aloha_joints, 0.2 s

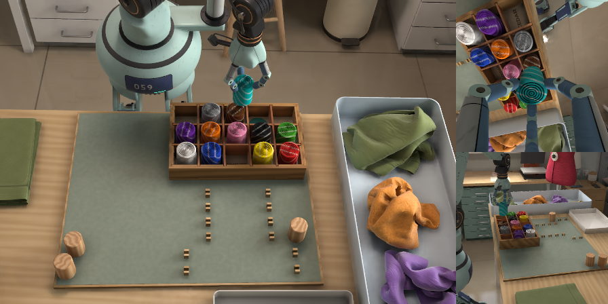R joints -45 2 116 -9 56 -79, 267 261 1031, 0 -1 -100, -63 78 -1, 47, tips 0 -32 146, 27 15 146, -27 15 146. Torso joints 241. Base. Camera 1337 86 2206, -58 8 -81, 7 100 5
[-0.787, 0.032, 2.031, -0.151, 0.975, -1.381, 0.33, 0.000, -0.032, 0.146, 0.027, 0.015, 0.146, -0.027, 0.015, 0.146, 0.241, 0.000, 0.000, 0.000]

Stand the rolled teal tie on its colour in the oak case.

[-0.853, 0.139, 1.987, -0.158, 0.913, -1.362, 0.23, 0.000, -0.022, 0.142, 0.012, 0.007, 0.140, -0.013, 0.008, 0.140, 0.241, 0.000, 0.000, 0.000]
